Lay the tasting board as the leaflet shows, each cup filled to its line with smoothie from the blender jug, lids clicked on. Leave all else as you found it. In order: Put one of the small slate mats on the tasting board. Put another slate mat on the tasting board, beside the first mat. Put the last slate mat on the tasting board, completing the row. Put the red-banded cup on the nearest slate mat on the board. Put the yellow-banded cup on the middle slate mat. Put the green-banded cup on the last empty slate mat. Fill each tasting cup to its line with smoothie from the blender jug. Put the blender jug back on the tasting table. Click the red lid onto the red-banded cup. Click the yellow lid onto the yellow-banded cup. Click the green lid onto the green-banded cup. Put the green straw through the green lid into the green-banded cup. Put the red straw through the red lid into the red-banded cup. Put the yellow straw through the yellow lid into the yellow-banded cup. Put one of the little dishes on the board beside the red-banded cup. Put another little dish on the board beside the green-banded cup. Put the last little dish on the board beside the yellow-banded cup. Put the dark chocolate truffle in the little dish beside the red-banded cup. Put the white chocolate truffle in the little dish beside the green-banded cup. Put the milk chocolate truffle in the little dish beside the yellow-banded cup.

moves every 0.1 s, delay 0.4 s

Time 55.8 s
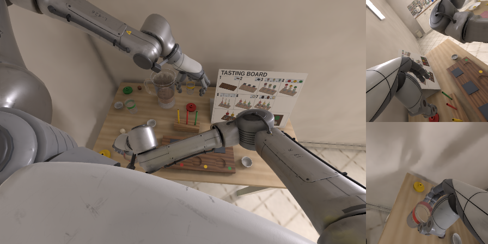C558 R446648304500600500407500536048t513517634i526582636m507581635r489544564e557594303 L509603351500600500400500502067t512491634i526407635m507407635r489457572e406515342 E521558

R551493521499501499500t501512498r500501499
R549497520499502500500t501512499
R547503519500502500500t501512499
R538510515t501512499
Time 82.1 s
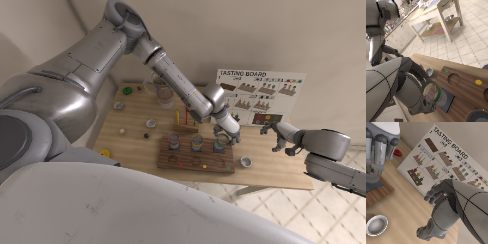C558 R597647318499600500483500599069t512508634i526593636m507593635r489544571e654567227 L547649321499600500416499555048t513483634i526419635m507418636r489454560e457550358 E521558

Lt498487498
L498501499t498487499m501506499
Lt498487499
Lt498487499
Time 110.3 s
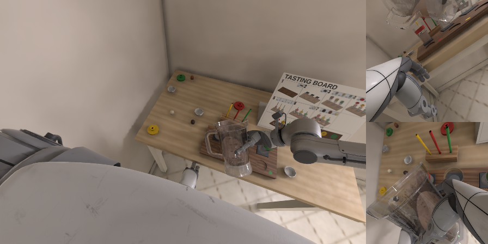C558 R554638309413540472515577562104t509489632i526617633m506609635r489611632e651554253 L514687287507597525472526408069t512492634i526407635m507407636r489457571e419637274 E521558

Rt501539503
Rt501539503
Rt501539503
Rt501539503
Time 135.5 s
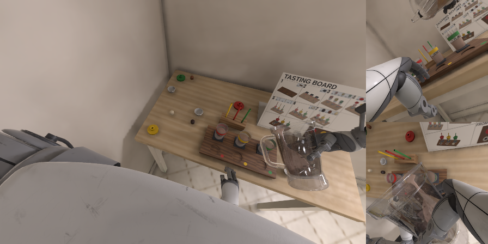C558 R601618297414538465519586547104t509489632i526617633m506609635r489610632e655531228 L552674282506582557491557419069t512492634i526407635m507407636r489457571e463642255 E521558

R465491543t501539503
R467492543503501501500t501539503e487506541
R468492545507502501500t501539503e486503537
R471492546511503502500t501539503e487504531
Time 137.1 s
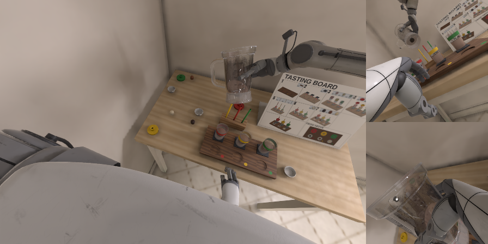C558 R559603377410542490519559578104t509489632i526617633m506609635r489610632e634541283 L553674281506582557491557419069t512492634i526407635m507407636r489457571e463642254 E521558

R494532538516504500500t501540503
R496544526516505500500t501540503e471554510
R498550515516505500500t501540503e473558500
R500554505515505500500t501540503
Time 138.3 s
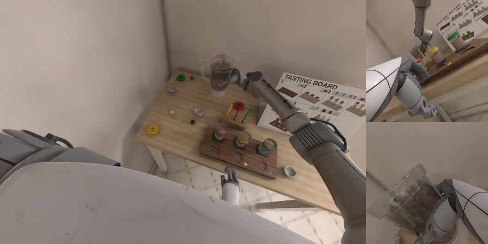C558 R554643414410535527530503595104t509489632i526616633m506609635r489610632e596598292 L553674281506582557491557419069t512492634i526407635m507407636r489457571e463642254 E521558

R499499498t500540503
Rt500540503
Rt500540503
R499497498500500500500t500540503
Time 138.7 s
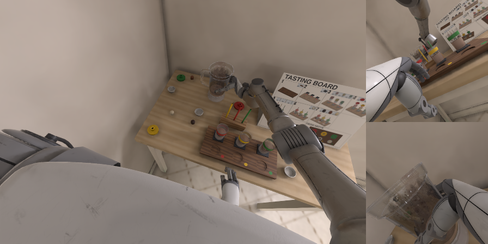C558 R554652414411534530531500595104t509489632i526616633m506608635r489610632e587601294 L553674281506582557491557419069t512492634i526407635m507407636r489457571e464642254 E521558

Rt500540503
Rt500540503
Rt500540503
R499497497500500500500t500540503
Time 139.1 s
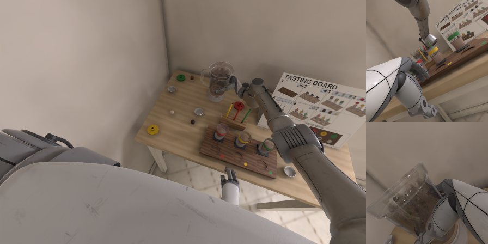C558 R554652414411534530532500595104t509489632i526616633m507608635r489610632e587601294 L553674281506582557491557419069t512492634i526407635m507407636r489457571e463642254 E521558

Rt500540503
R499497498t500540503
Rt500540503
Rt500540503
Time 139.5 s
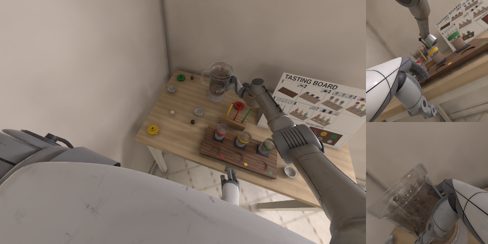C558 R554652414410533530532500595104t509489632i526616633m506608635r489610632e587601294 L553674281506582557491557419069t512492634i526407635m507407636r489457571e463642254 E521558

R499497497t500540503
Rt500540503
Rt500540503
Rt500540503
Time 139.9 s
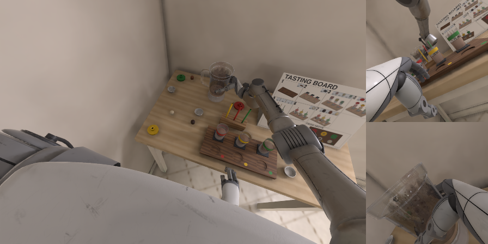C558 R554652414410533530532501595104t509489632i526616633m506608635r489610632e587601294 L553674281506582557491557419069t512492634i526407635m507407636r489457571e463642254 E521558

R499498498t500536504i498478506m500483500r500497500
Rt500516503i499490503m500492500r500499500
Rt500501500i500498500m500501500r500501500
Rt500501500i500498500
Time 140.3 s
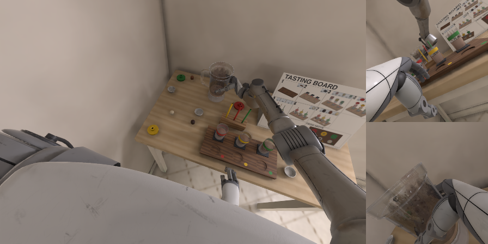C558 R554652413410533530532500595104t509489632i526616633m506608635r489610632e588602293 L553674281506582557491557419069t512492634i526407635m507407636r489457571e463642254 E521558

Rt500501500i500499500m500501500r500501500
Rt500501501i500497501m500501500r500501500
Ri500500499m500503500r500503499
Rt500498499i500503496m500507498r500506497
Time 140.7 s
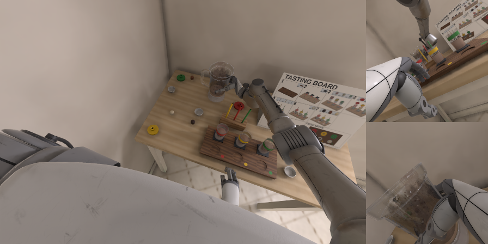C558 R554652413410533530532500595104t508486631i526622631m506609635r489610632e587602294 L553674281506582557491557419069t512492634i526407635m507407636r489457571e463642254 E521558

Rt500498498i499508493m500510496r500509495
R498498499t499493495i499512489m500511494r500511494
Rt500494495i499506495r500507496
Rt500498498i500500501
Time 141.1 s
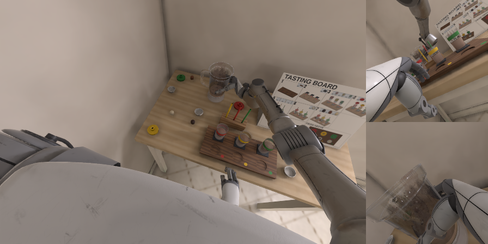C558 R554652413410533530532500595104t508481630i526619632m506611635r489612632e588602294 L553674281506582557491557419069t512492634i526407635m507407636r489457571e463642254 E521558

Rt500499499i500496504
Rt500498499i500496503
Ri500496502
R503494497500500499500i500497502
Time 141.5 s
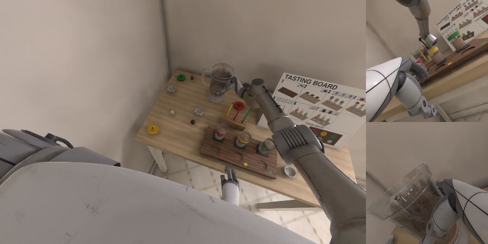C558 R554652414410533530532500595104t507478627i525630623m506623630r489624625e587601294 L553674281506582557491557419069t512492634i526407635m507407636r489457571e464642254 E521558

R509489496
R518481493t500499500
R524474490
R528472486
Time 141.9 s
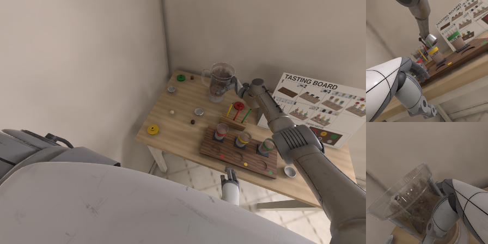C558 R554652414410533530532500595104t508479627i525625627m506624629r489624625e587601294 L553674281506582557491557419069t512492634i526407635m507407636r489457571e463642254 E521558

R529473482
R528479479e537492478
R527485477
R522490479
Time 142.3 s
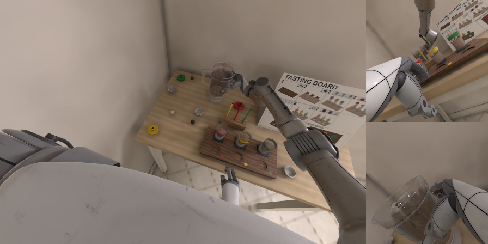C558 R561645411411534530532500595104t508479627i525623628m506624629r489624625e599602289 L553674281506582557491557419069t512492634i526407635m507407636r489457571e464642254 E521558

R516493483
R508496490
R503497496
hold
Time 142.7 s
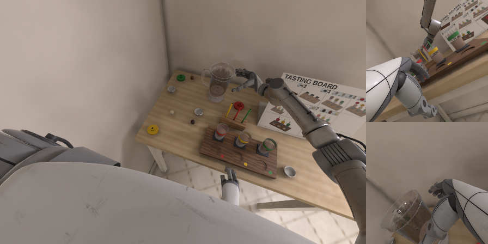C558 R573636404411534530532500595104t507478627i525623628m506624629r489624625e615599279 L553674281506582557491557419069t512492634i526407635m507407636r489457571e463642254 E521558

hold
hold
hold
hold
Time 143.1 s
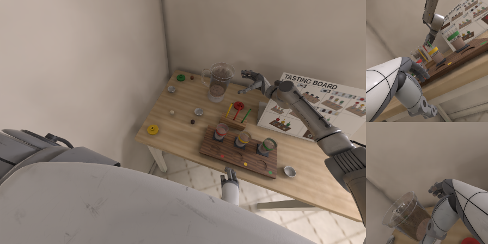C558 R579635399411534530532500595104t507478627i525623628m506624629r489624625e620599275 L553674281506582557491557419069t512492634i526407635m507407636r489457571e463642254 E521558

hold
R498498499
hold
R499498499
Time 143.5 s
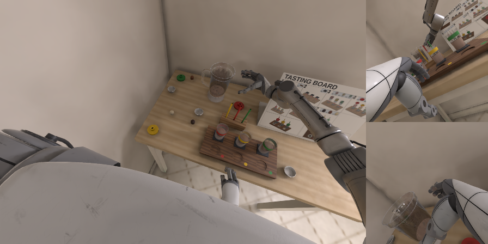C558 R579635399411534530532500595104t507478627i525623628m506624629r489624625e620599275 L553674281506582557491557419069t512492634i526407635m507407636r489457571e463642254 E521558

hold
hold
Rt500502502i498498502m499489502r500496501
Rt500505504i495494504m498455495r499470503
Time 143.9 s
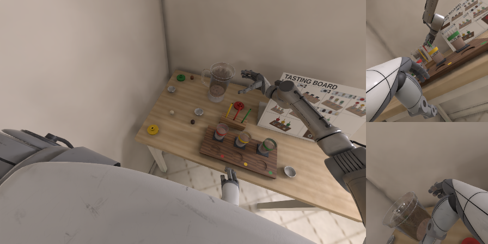C558 R579635399411534530532500595104t507478627i525623628m506624629r489624625e620599274 L553674281506582557491557419069t512492634i526407635m507407636r489457571e463642254 E521558

Rt501510506i493491505m499435474r499432484
Rt501510505i494491504m502443453r500431457
Rm504472459r502459447
Rt500502501m501493483r501488467
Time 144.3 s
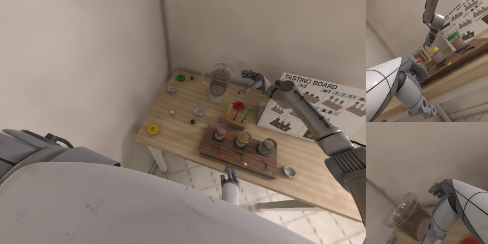C558 R579635399411534530532500595104t507479627i524623629m506621630r489623625e620599275 L553674281506582557491557419069t512492634i526407635m507407636r489457571e463642254 E521558

Rm500498494r501498491
Rr501500496
R498496499500499497500t501505501i500497501
R498487500498495492500t502509501i500494501r500500497
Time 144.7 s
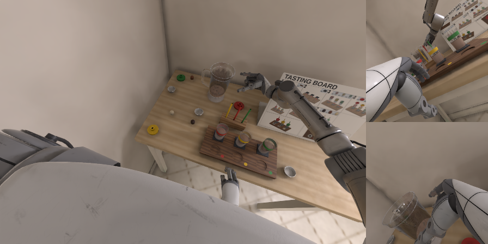C558 R579635399411534530532500595075t509490633i517613634m507549586r488545585e620599274 L553674281506582557491557419069t512492634i526407635m507407636r489457571e463642254 E521558

R499479500496492487500t502511501i500491501
R501476499496491484500t502510500i500491500
R503482497496490483500t502510500i500491500
R505492496497490483500t502510500i500491500
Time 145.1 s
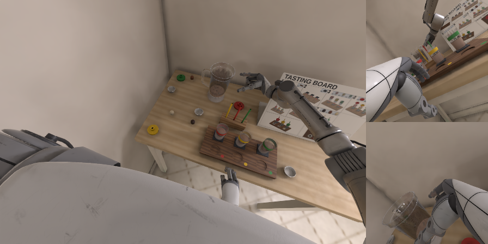C558 R579634399411535529531500595071t509491633i516611635m507547580r490544572e620598275 L553674281506582557491557419069t512492634i526407635m507407636r489457571e463642254 E521558

R506503495497490483500t502510500i500490500
R505509495498490484500t502510500i500490500e497485513
R503511496498490483500t502510500i500490500e495487513
R502511497499490483500t502509500i500490500e493490513
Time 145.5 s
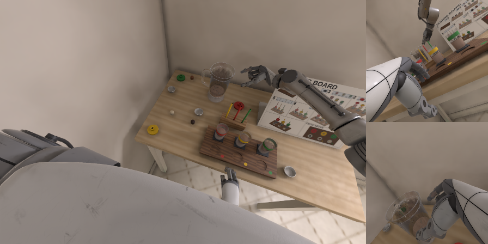C558 R580627399417554516519500598051t511505634i517598636m507547580r489543571e626585279 L553674281506582557491557419069t512492634i526407635m507407636r489457571e463642254 E521558

R501512497500490483500t500502499i500495499
R501512497501490483500t499495500
R501512496501490483500t500498500i500498500
R501512496502490483500t500503500
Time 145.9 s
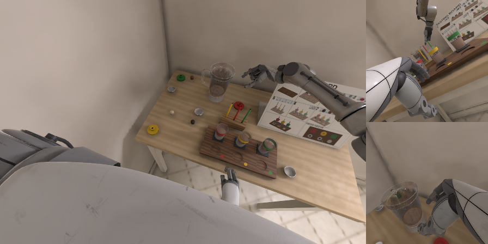C558 R583632397431573503504500600032t513518634i517585636m507547580r489543571e626578283 L553674281506582557491557419069t512492634i526407635m507407636r489457571e463642254 E521558

R501513496502490483500t501505500
R500513496503490483500t500508499i500493499
R500514496504490483500t500499500i499500500
R500515496504490484500t500500501
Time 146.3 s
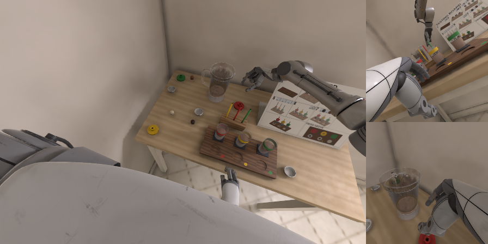C558 R585638395451587495489500599028t513518634i517580635m507547580r489543571e623576287 L553674281506582557491557419069t512492634i526407635m507407636r489457571e463642254 E521558

R499517496505490484500i500503500
R499519495505490484500t500501500
R499520495505492486500
R500522497503496492500
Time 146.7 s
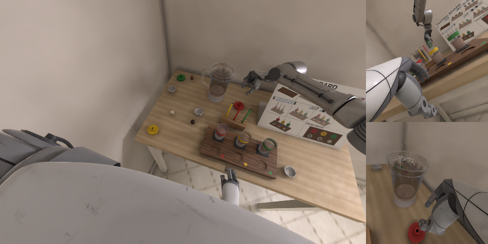C558 R587645394475597494475500597020t514525633i516575635m507547580r489543571e622575288 L553674281506582557491557419069t512492634i526407635m507407636r489457571e463642254 E521558

R500521498e492509502
R500512498
hold
R499499499
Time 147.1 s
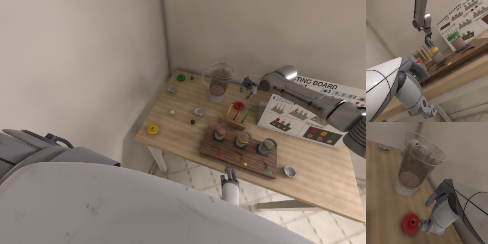C558 R589653393497600499461500592022t514524634i517578635m507547580r489543571e621577288 L553674281506582557491557419069t512492634i526407635m507407636r489457571e463642254 E521558

hold
hold
R498508499
R498518499
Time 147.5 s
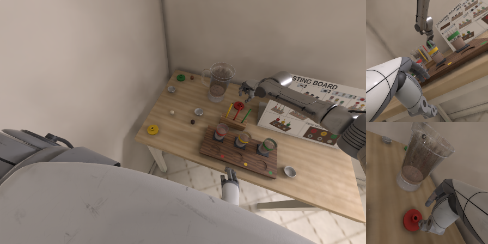C558 R589659392500600500461500592022t514524634i517578635m507547580r489543571e619580289 L553674281506582557491557419069t512492634i526407635m507407636r489457571e463642254 E521558

R498523499
R498522500501499499500
R498520499
R499516499
